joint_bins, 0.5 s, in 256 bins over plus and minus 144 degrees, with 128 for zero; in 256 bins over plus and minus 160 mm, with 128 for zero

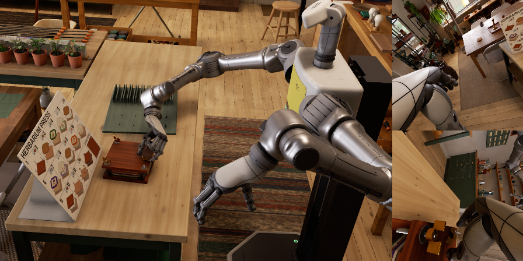R joints 55 43 -57 97 111 -48 -110, 636 1 82, 46 56 -68, -74 67 5, 31, tips 13 18 134, 16 83 135, 7 47 80, -11 44 71. L joints 127 130 -102 99 -87 80 -172, 403 615 408, 0 0 -100, -97 -26 0, 104, tips 9 10 133, 25 -112 135, 6 -113 135, -11 -113 131. Torso joints 727. Base. Camera 507 1358 1107, -3 -83 -55, -100 0 6

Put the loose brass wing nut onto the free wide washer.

128 127 128 127 128 128 127 68 129 131 128 128 126 128 128 128 128 128 128 128 128 128 128 128 128 128 128 255 128 128 128 128 128 128 128 128 128 128 128 128 128 128 128 128
